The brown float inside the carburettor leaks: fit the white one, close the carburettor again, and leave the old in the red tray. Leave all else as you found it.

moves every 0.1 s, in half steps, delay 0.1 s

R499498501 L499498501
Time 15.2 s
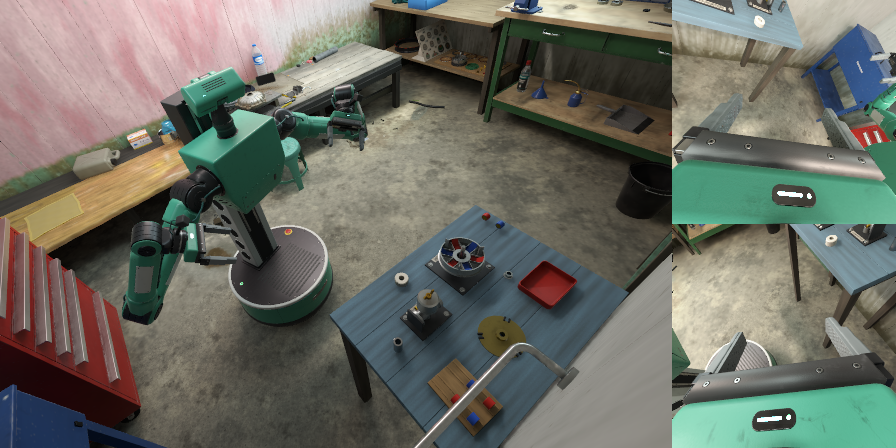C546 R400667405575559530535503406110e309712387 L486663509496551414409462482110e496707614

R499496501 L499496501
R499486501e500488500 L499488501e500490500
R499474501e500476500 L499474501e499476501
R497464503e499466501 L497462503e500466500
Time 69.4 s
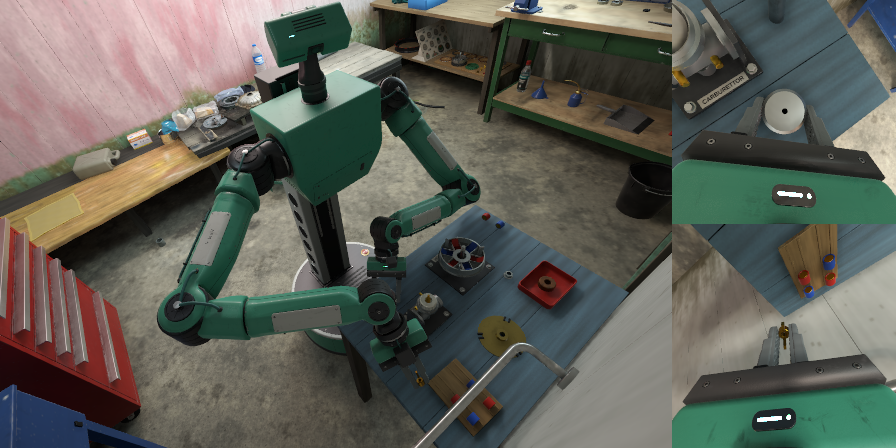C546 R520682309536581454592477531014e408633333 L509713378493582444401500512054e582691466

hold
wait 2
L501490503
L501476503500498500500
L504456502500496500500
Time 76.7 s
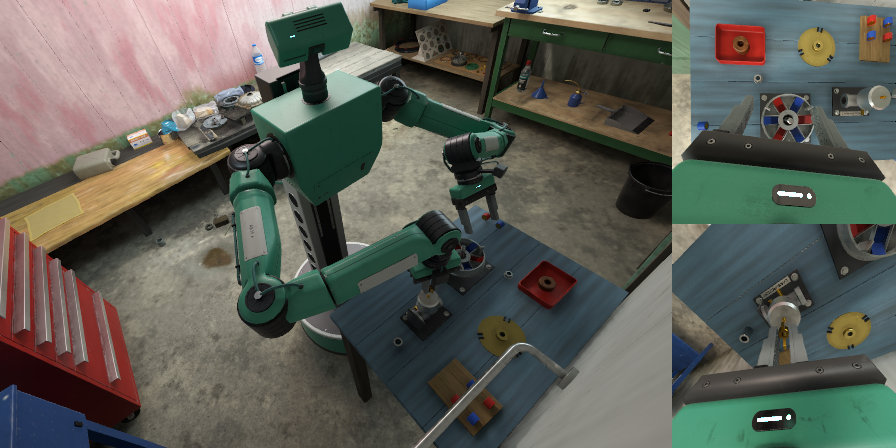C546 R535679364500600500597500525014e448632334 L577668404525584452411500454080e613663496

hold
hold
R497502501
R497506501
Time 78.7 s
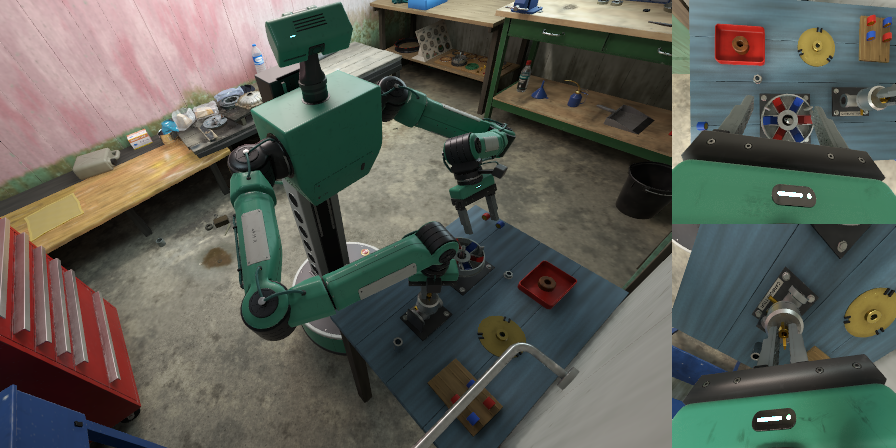C546 R535688364500600500596500473014e447638335 L577668404525584452411500454080e613663496

R499500502500604500500
R499500502500598500530
R499500502500560500500 L499498502
hold
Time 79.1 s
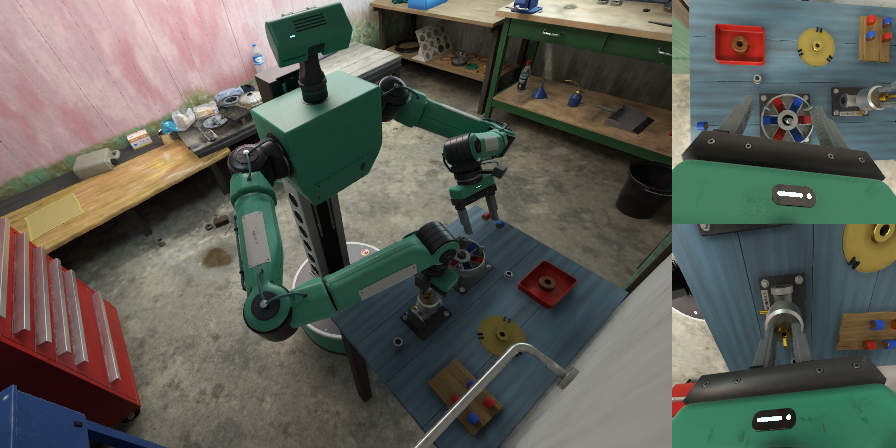C546 R535688364500600500561500421032e448640335 L577668404525584452411500454080e613663496

R497498501
R496498500500500500500
R487496499
R477494499
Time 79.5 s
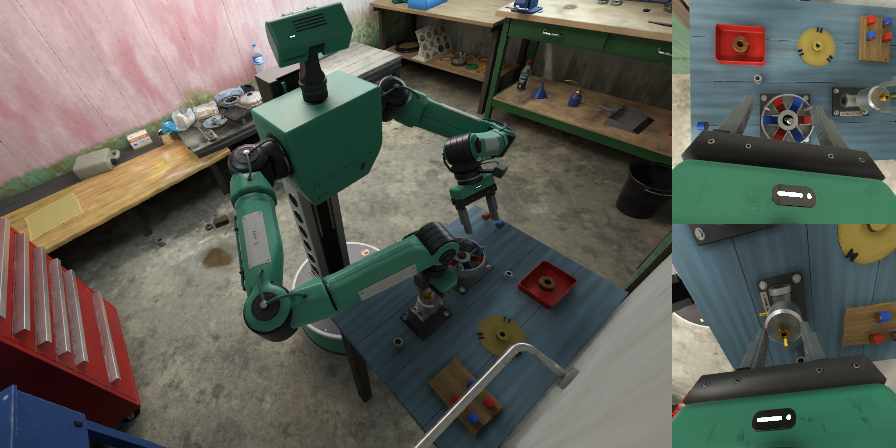C546 R534688364500600500558500419044e447640335 L577668404525584452411500454080e614663496

R464494502
R458496508
R465496516500492500500
R476498522500486500500
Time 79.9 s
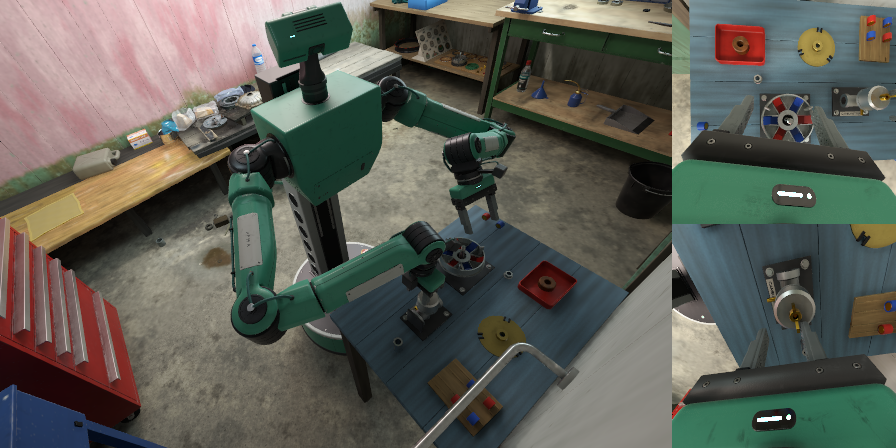C546 R527687365500600500560500420044e440640334 L577668404525584452411500454080e614663496

R489500530500484500500
R502498536500484500500
R517498533500484500500
R526498526500482500500
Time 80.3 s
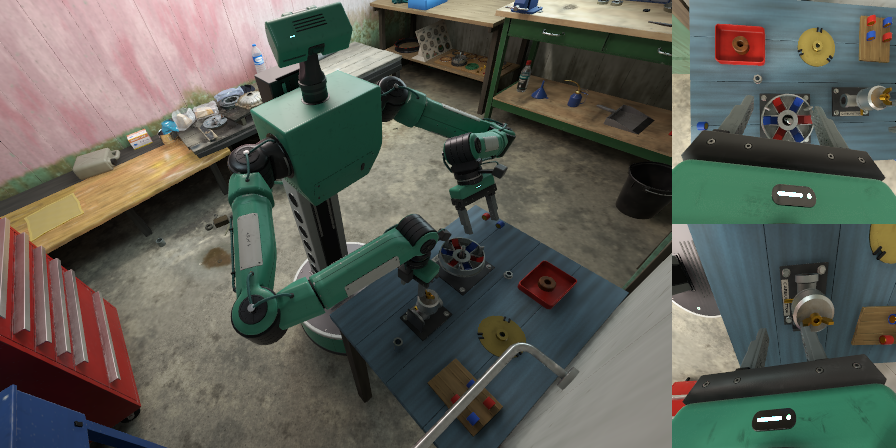C546 R527687372500600500569500428044e443641334 L577668404525584452411500454080e614663496

R531498515500482500500
R532500502500484500500
R525500487500484500500
R517498475501484498500
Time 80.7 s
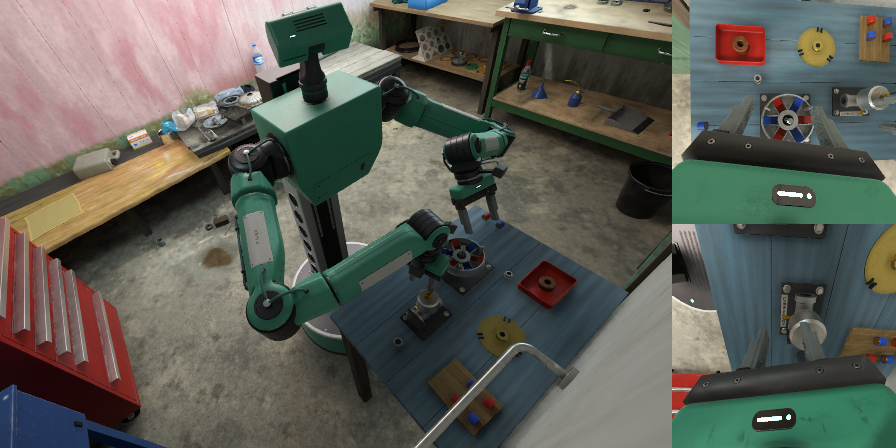C546 R533687373499600500577500437043e449640335 L577668404525584452411500454080e614663496

R504498465501484498500
R491498459500484500500
R478498460500484500500
R469498465500484500500
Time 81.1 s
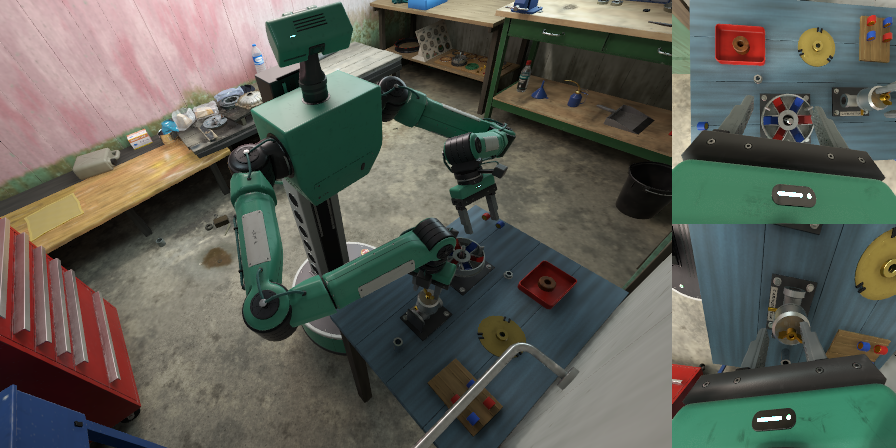C546 R533687365500600500585501447043e447639335 L577668404525584452411500454080e614663496

R464500478498484499500
R463500495498484499500
R468500510500484500500
R476498522500484500500
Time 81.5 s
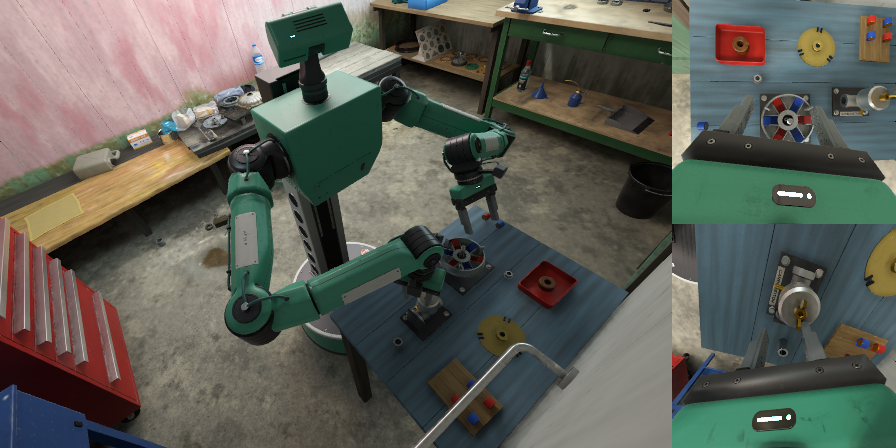C546 R526687362500600500591500458044e439638333 L577668404525584452411500454080e614663496

R487498531500484500500
R498498536500484500500
R511498537502484501500e529494503
R522498531502484501500e537492505
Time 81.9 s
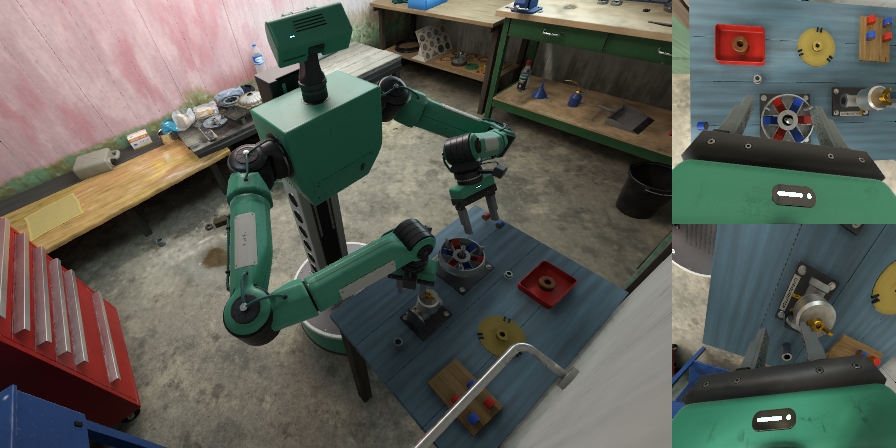C546 R525687369500600500596500471043e440638333 L577668404525584452411500454080e614663496

R528498516500484500500e536496507
R530498502500482500500e532500507
R526498485500482500500
R522498472500484500500
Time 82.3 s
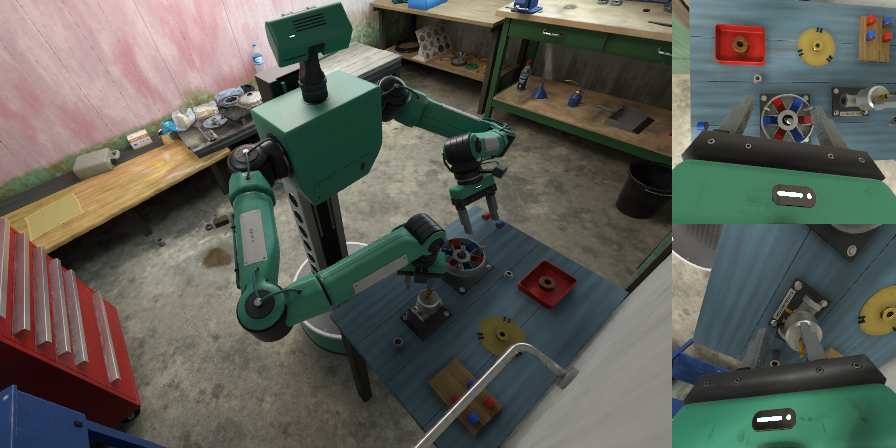C546 R530687370499600500598501482043e445637334 L577668404525584452411500454080e614663496

R512498462499484497500
R499500456499484497500
R486500455500484500500
R480498466500486500500
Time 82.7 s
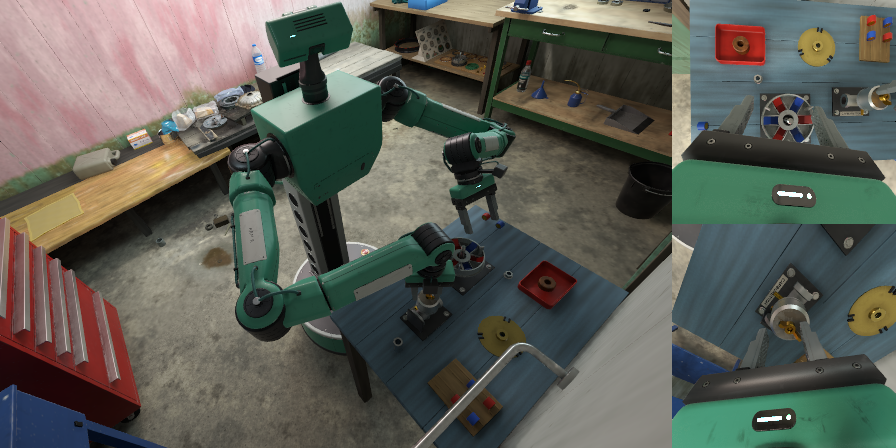C546 R532687362500600500600500495044e445636334 L577668404525584452411500454080e614663496

R484498480500492500500
hold
hold
hold
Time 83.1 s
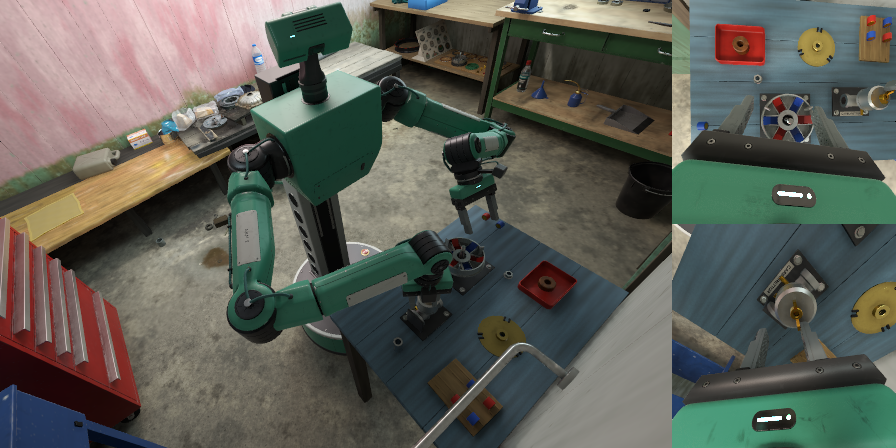C546 R530687358500600500600500500044e441636333 L577668404525584452411500454080e614663496

R484498502500494500500
R471498503500486500500
R467498512500484500500
R471500523500486500500
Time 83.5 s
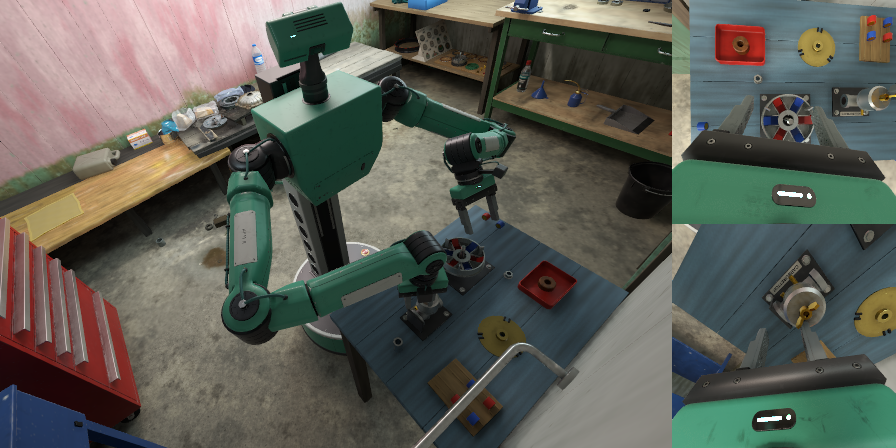C546 R527687358500600500600500507044e439636332 L577668404525584452411500454080e614663496

R483500534500486500500
R495498539500484500500
R508498538500484500500
R519498527500486500500
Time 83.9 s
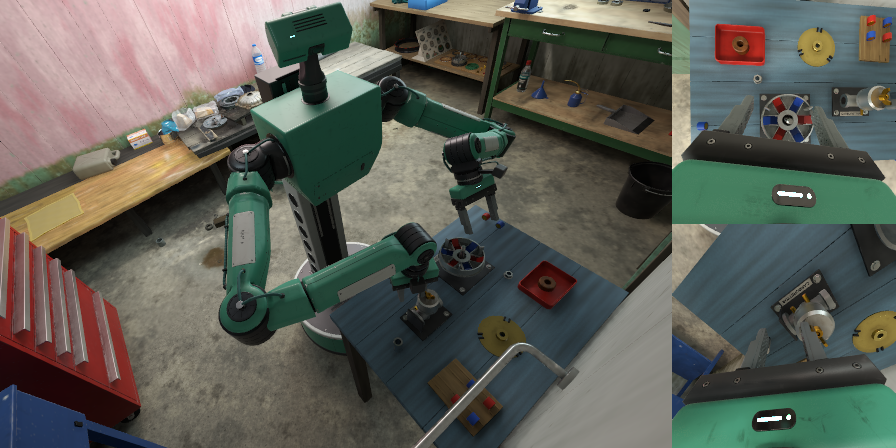C546 R524687366500600500598500519043e439636333 L577668404525584452411500454080e614663496

R527498513500484500500
R531500498500484500500
R531500483500486500500
R528498470500486500500
